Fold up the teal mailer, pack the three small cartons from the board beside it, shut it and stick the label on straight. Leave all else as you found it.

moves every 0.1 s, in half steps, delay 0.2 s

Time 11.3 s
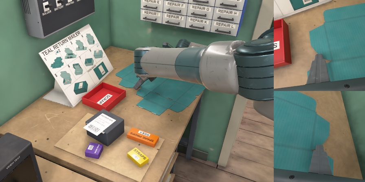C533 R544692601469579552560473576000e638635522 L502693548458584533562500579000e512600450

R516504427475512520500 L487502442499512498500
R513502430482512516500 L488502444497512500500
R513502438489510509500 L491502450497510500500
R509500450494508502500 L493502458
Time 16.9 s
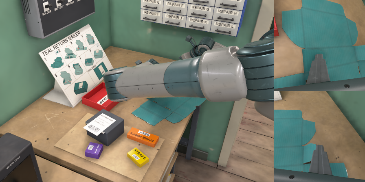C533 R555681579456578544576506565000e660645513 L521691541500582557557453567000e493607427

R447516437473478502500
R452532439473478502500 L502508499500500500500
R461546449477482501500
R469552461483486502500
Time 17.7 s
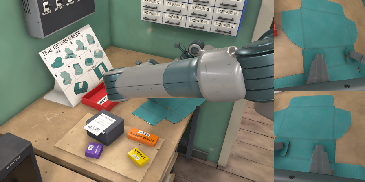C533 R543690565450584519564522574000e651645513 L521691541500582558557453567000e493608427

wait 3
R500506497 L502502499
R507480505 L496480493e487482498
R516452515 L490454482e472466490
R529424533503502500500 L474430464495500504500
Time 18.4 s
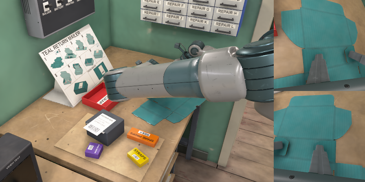C533 R543690565449584519564522574000e651645513 L521690541500582558557453567000e493607427

R542412545506506500500 L461414449492500507500
R548416548508508501500 L456414440488500511500
R549424547513510499500 L459422441486500512500
R562446528519514497500 L477444440479500516500
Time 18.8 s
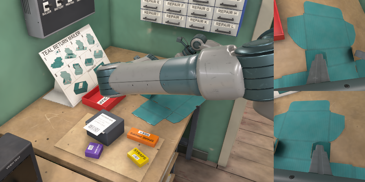C533 R548678572450584522566520573000e655641518 L516679535498584555559457569000e485598422

R581468504526520493500 L498470440472500519500e496444525
R600488481529524491500 L517488437464500523500
R614498469528524489500 L526496432461502526500
R620516464519518489500 L533502423460502524500
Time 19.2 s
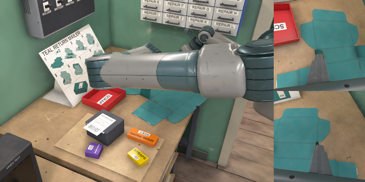C533 R558672575454582534572512569000e665642517 L514672527491588546562469572000e483589423

R622530460509512489500 L538510410462502523500
R620544458499504490500e607498473 L548524400468500515500e517498525
R619550457494500490500 L552536393477500507500e507512505
R618552458489498491500 L557544389484500500500e498526486
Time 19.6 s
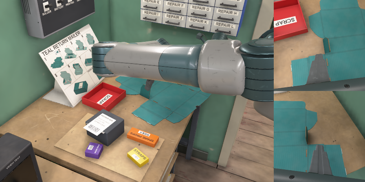C533 R579676568463581546578500562000e681645510 L520673512478594525565495576000e486586430

R613552456489498491500 L558550390490500495500e495538473
R599544461489498491500 L560552389492500494500e492544467
R577534470 L558550393493500492500e494544466
R549520481 L550544408493500492500
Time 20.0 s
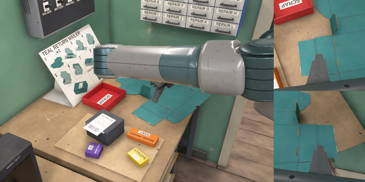C533 R596683563466585542578500563000e699642506 L528680497478596519565499576000e485591426

R525510489497500497500 L539534429
L523522453
L512510474
hold
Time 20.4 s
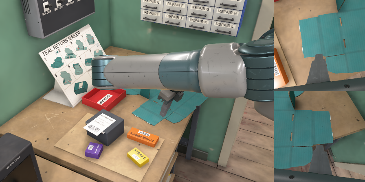C533 R604687560468586539578500563000e704640504 L536687483481597517565499576000e484597422

hold
hold
R500514500 L507514499
R498528501500498500500 L513528502
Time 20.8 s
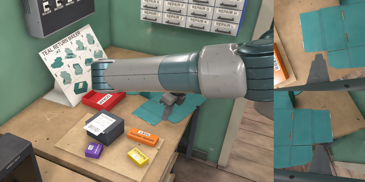C533 R604687560469587539578500563000e704640504 L536688481482597516565500576000e484597421

R496536498 L515536505
R495530494 L512532508
R492522488 L511520509500498500500
R490512485 L512510511
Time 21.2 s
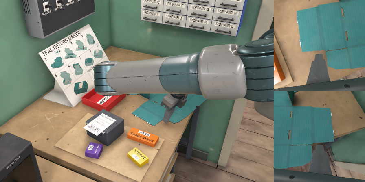C533 R604693560468587538577500564000e704641503 L539693482482597516565500576000e487601422

L513502512500500500500e511498519
R493502492 L515498514
L512484514
L511466512
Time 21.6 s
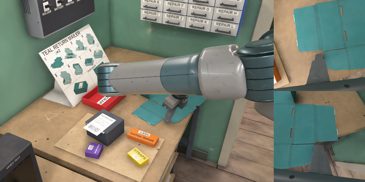C533 R602694558468587539577500564000e703643502 L540694483481597515565501576000e489601425

L513446515
L518438521503500497500
L523442533508500493500
L528452547515500487500e497480508
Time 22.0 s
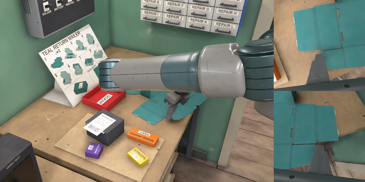C533 R603694559469587539577499564000e703643502 L542687486481597515565501576000e489598427

L538466562524500482500
L549480571531500475500
L559496576534500472500
L555506569536500471500
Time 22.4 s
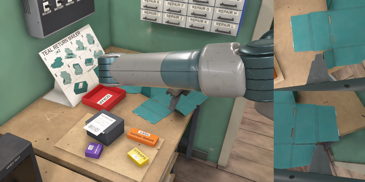C533 R602694558469587539577499564000e703643502 L548681496491596526564485576000e489597428

L554522562536500471500e508558467
L549540553534500472500
L540548542530500476500
L526548530522500483500
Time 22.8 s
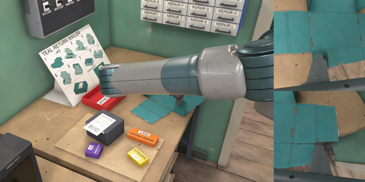C533 R602694558468587539577500564000e703643502 L556684505504591541560465572000e490605424

R499494496 L515538517515500490500
R496488493 L507526508
R495474491 L504514502
R492460488 L503510500
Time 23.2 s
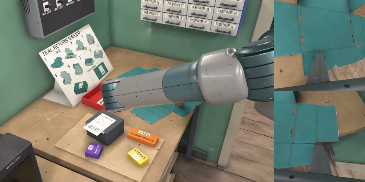C533 R602693558468587539577500564000e703643502 L559691509511586550557453568000e492614419

R487446482
R479442476
R462448469495496504500
R447460464491494505500
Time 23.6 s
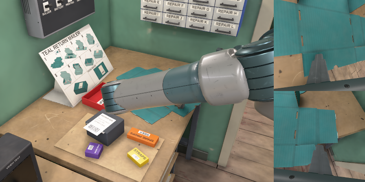C533 R601685556469587539577499564000e701642504 L559691509511586551557453567000e492614418

R437474452484490506500
R433488436478486506500
R434502428476484505500
R441504432477482507500
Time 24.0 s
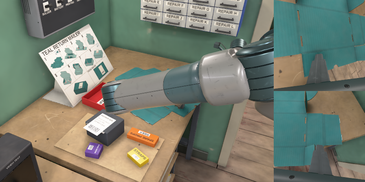C533 R593681550465588532574505567000e695643506 L559691509511586551557453567000e492614418

R449520436477482507500
R453536440477482507500
R462548451480486504500
R470554463484490503500
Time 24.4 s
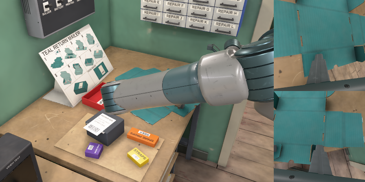C533 R583684540460590517567517572000e689645506 L559691509511586551557453567000e492614418

R482546476491494502500
R490532485
R496516493
hold
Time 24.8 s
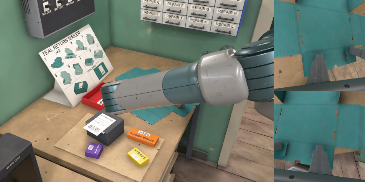C533 R580691535458590509564522574000e687648504 L559691509511586551557453567000e492614418

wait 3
R499504496 L502504499
R505480503 L498482494
R515450514 L490454485e477468499
R528422532503502500500 L477428467495500504500
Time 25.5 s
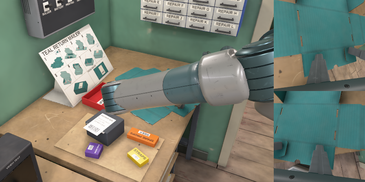C533 R580690535458590508563523574000e687648504 L559690509511586550557453567000e492614418

R541412544507504499500 L463412452492500507500
R546414550509506498500 L456412440487500509500
R545422548510502496516 L452420449485500510517
R535440531516474488500 L447442491479500516500e483418536
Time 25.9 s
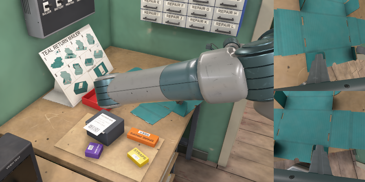C533 R586677542458590512565520573000e691642510 L554677502508588547558458569001e485605417

R526462509523442477522 L446468542473502521521e515420580
R522476494529416469500 L461496580466502525500e553434621
R521486487531406465517 L484520594464500526520e586456640
R519490486529402464500 L511542591463500524500
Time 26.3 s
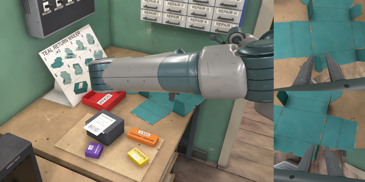C533 R590671545464592513546506588032e693634519 L546672507500593536562472573037e486593426

R515494484528400465517 L529560581466500525504
R512500484528400465500 L530584559473500518500
R508504482525398465517 L522598537482500513500
R504508483523398466500 L509588513
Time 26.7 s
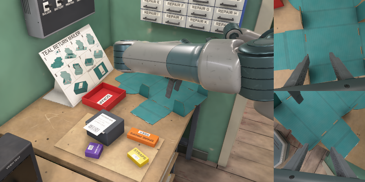C533 R593670543476596512492486599066e690625528 L549681521487598517564495576061e504592447

R501510483522400467509 L503564503
R499510487519414470500 L499542498e518522503
R501508489514432477500 L500532497
R500504494509458486500
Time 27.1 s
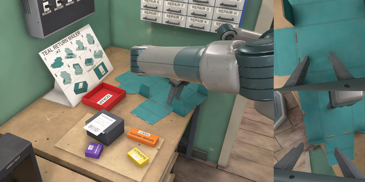C533 R593672541488598515438481576092e685620533 L550693523484598513564500577060e512599450

R500504497 L500524497
hold
hold
hold
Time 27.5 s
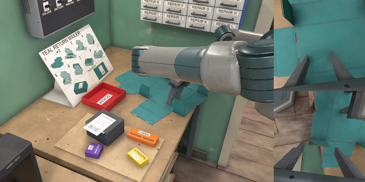C533 R593672540491598517424482563092e683619535 L550693523484598513564500577060e513599450

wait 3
R498498501
hold
hold
Re495514491
Re490534480
Re487550467
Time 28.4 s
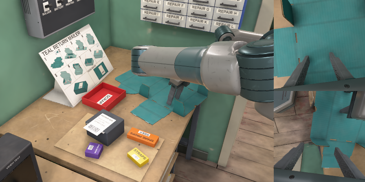C533 R593672540491598517424482563092e683619535 L550693523484598513564500576060e513599451

Re484560458
Re479574446
Re479572446
hold
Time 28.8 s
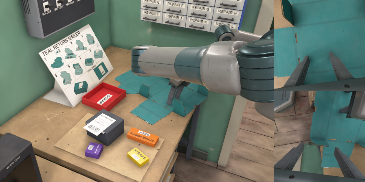C533 R593672540490598516424482563092e681627529 L550693523484598513564500576060e513599450

hold
hold
hold
R496526501498500494495e494490511
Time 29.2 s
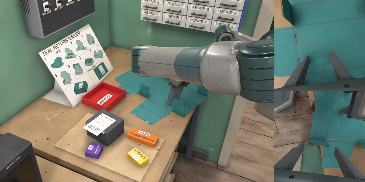C533 R593672540491598516424482563092e680631526 L550693523484598513564500576060e513599451

R493554504495502491491e486492512
R490576506492502488500
R487580506491504489500
R484562509493502492500
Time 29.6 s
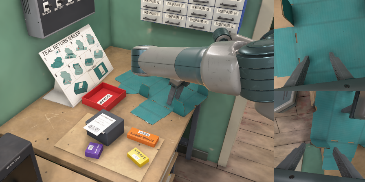C533 R592679541495599514424487564083e678631527 L550693523484598513564500576060e513599451

R481534514496502495500
R476494518
R473462521
R466442528
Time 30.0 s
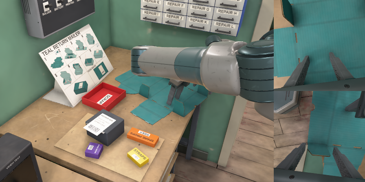C533 R589686543498599511425492565083e674632527 L550693523484598513564500576060e513599451

R455436537e451462535
R443446547e445454540
R436460554e439456537
R431478555
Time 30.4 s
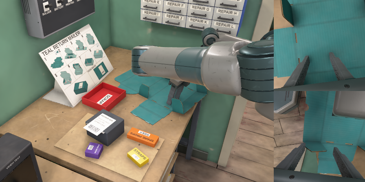C533 R584677547499599510425493565084e667627531 L550693523484598513564500577060e513599451

R433496554
R439514548
R448528543504500502500 L502516496
R464530529 L499478498
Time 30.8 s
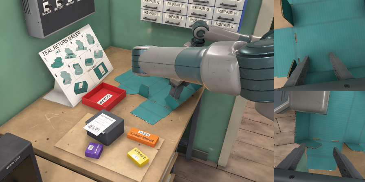C533 R573675557499600510425493565083e656623535 L550693523484598513564500577060e513599451

R482526516 L497434500500504500500
R497520503 L496388498e467436502
L505368490501504502500e464418505
L528398459504502505500
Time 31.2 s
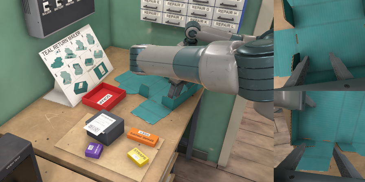C533 R568677560500599511425493565082e651622535 L549686524484598513565500576061e510595451

L551446434507502508500
L548494437
L529522461
L510534484
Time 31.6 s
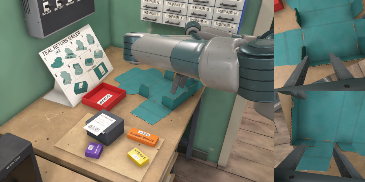C533 R569677560499599511425492565082e652622535 L555673516481597517566500575061e506588450

R502510499501500502503 L503534495
R488486511502500499500
R470462526503500495506 L499518498500500500500
R441458551506500489500
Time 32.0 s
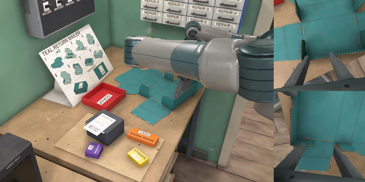C533 R569677560500599511425493565085e651622535 L557677514481597517566500575061e507590450

R422472569508500485505
R413506574505500482500
R420536570504502483500
R447572546502502487500
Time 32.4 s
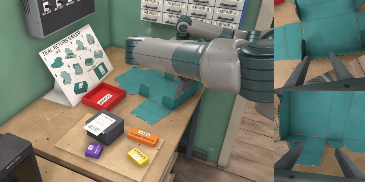C533 R558672570507599513424497565095e634615537 L557677514480597516566500575061e507590450

R476594521
R502582499502500496500
R515550487500500497500
R521502479
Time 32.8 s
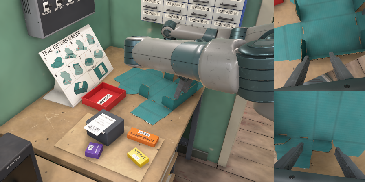C533 R552685575514598513425502566095e621614532 L557677514481597516566500575061e508590450

R527466473497500500505
R538444467493500501500
R549440459490502501505
R560450450488502505500
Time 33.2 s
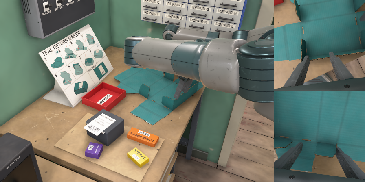C533 R556681571513598512425502566106e626615534 L557677514481597517566500575061e507590450

R565466443488500508510
R559482449492500509500
R550494456495500510492
R535504467495500507500
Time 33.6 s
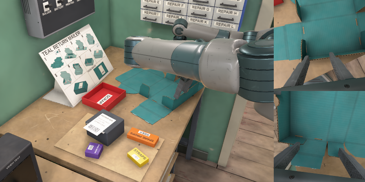C533 R565676564509599508425502566116e640618536 L557677514481597517566500575060e507590450

R524512479495500504477
R517518485494500500500
R513520491494500500481
R509520492
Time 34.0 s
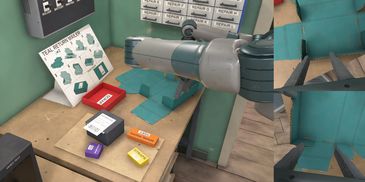C533 R569677560506600506425501566091e647621535 L557677514481597517566500575060e507590450

R508518493497500500486 L496514498500498500493
R508520493 L479492489
R505514496 L462472472500498500483e460474476
L429468456
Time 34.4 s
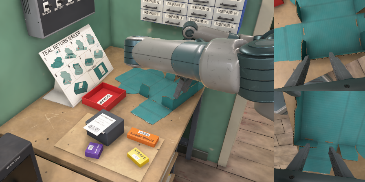C533 R570679559506600504425502566057e648622535 L556677514481597517566500575042e507590450

L407474443501500502488
L395492432501500502500
L388500430503500503488e418488412
L387504432e421482410
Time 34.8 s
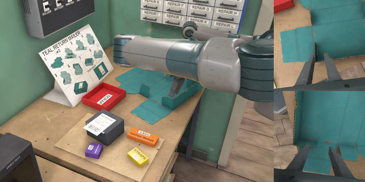C533 R570679559506600503425502566057e648622535 L541673505480596518566500575018e495586441

L387504429501500502490
R503512495500500500500 L388506430501500502500
L388510430501500502495
L398532438e452502412
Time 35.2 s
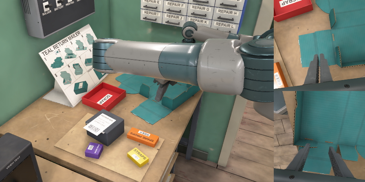C533 R570679559506600504425502566057e648622535 L525674496479596519566500575005e482584425

L409554447e467514426
L432566462
L452562473
L474542486
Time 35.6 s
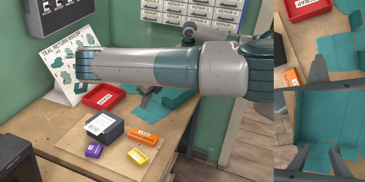C533 R570679559507600503425503566057e648622535 L509681487479596519566500575000e475585412

hold
hold
hold
L502500499
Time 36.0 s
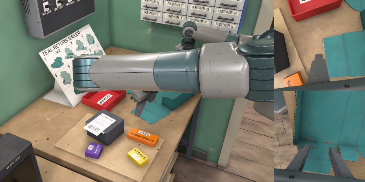C533 R570679559507600503425503566057e648621535 L506686485479596519566500575000e475588409

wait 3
L503498500
hold
hold
L528466510500500500512
L555434521500500500523e510470542
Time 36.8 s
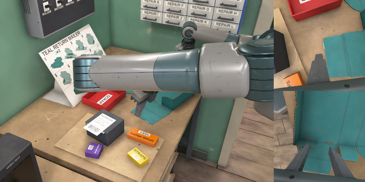C533 R570679559507600503425503566057e648621535 L506686486479596519566500575000e475588409

L580412534499502498500e519458564
L594418540497502500510
L604442552
L611468563497500500509
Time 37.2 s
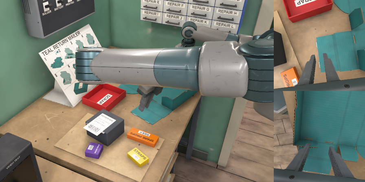C533 R570679559507600503425503566057e648622535 L516675490479596519566500575033e477583417

L614486570499500498500e573512604
L616494571499500498510e580512603
L617496573e586510601
L617498573499500498508
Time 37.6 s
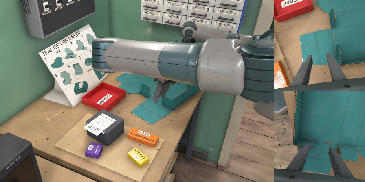C533 R570679559507600503425503566057e648622535 L534671501479596518566500575052e488583433

L612508570
L601520560
L570528540
L537530521
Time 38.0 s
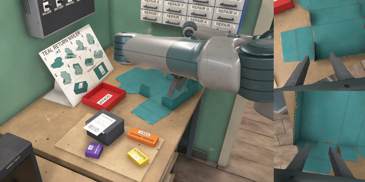C533 R570679559507600503425503566057e648622535 L552673512480597516566501575060e503587448

L514532507
R505506496503500500503 L503530500
R501486502510500496500 L502520499e502506499
R502466514520502490500e485474516 Le502506499
